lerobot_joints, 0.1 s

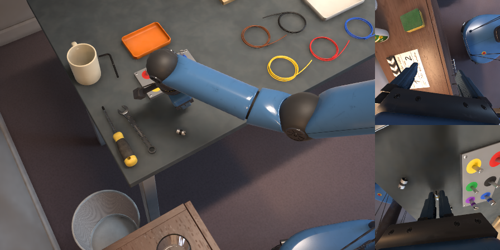R joints 67 33 59 -16 -98 127, 233 -719 40, -29 -1 -96, -25 -97 8, 13. L joints -37 16 107 3 -110 93, 451 -77 150, 14 -17 -97, -80 56 -22, 94. Torso joints 760. Camera 624 -273 989, -32 -35 -88, -76 65 2
{"right_j1.pos": 66.6, "right_j2.pos": 33.0, "right_j3.pos": 59.0, "right_j4.pos": -15.6, "right_j5.pos": -98.1, "right_j6.pos": 127.0, "right_grip.pos": 14, "left_j1.pos": -36.8, "left_j2.pos": 16.2, "left_j3.pos": 106.8, "left_j4.pos": 3.2, "left_j5.pos": -110.3, "left_j6.pos": 92.6, "left_grip.pos": 100, "t1.pos": 759.9}

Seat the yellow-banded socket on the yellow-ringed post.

{"right_j1.pos": 69.1, "right_j2.pos": 29.7, "right_j3.pos": 66.1, "right_j4.pos": -10.2, "right_j5.pos": -95.1, "right_j6.pos": 129.7, "right_grip.pos": 0, "left_j1.pos": -36.8, "left_j2.pos": 16.2, "left_j3.pos": 106.8, "left_j4.pos": 3.2, "left_j5.pos": -110.3, "left_j6.pos": 92.6, "left_grip.pos": 100, "t1.pos": 759.9}
